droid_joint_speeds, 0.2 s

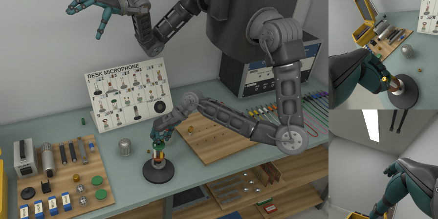R joints 36 15 -29 128 -6 -67 44, 582 -62 629, 76 30 -57, 61 -7 79, 96, tips 15 -12 123, 21 106 124, 4 106 125, -13 107 122. L joints 0 38 -44 127 3 -70 41, 376 112 186, 0 1 -100, -96 28 0, 17, tips 15 -31 124, 24 -63 126, 6 -63 125, -10 -40 65. Torso joints 603. Base. Camera 734 885 1009, -33 -71 -62, -91 41 2

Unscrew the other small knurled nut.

[0.00, 0.01, 0.00, 0.01, 0.01, -0.01, 0.00, 0.00, 0.000, 0.000, 0.000, 0.000, 0.000, 0.000, 0.000, 0.000, 0.000, 0.000, 0.000, 0.000, 0.70, 0.67, -0.36, -0.22, 1.82, 0.95, -1.90, 0.82, 0.000, 0.000, 0.000, 0.000, 0.000, 0.000, 0.000, 0.000, 0.000, 0.000, 0.000, 0.000, -0.001, 0.000, 0.000, 0.00]
